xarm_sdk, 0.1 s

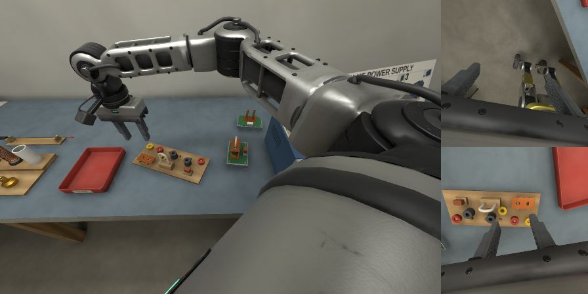R 516 -99 147, 0 0 -100, 73 68 -1, 49. L 324 291 314, 0 0 -100, 0 -100 0, 110. Base. Head -43 49. Camera 97 -54 481, 48 -45 -75, -69 -73 0
right.set_servo_cartesian([515.9, -99.0, 147.3, -179.7, 0.0, 133.1])
right.set_gripper_position(378)
left.set_servo_cartesian([323.7, 290.8, 313.7, 180.0, -0.1, 0.1])
left.set_gripper_position(850)
base.move(0.0, 0.0, 0.0)
head.move(-43.4, 48.9)

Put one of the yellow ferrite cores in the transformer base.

right.set_servo_cartesian([547.4, -112.2, 112.3, -179.7, 0.0, 124.1])
right.set_gripper_position(308)
left.set_servo_cartesian([323.7, 290.9, 313.4, 180.0, 0.0, 0.1])
base.move(0.0, 0.1, 0.0)
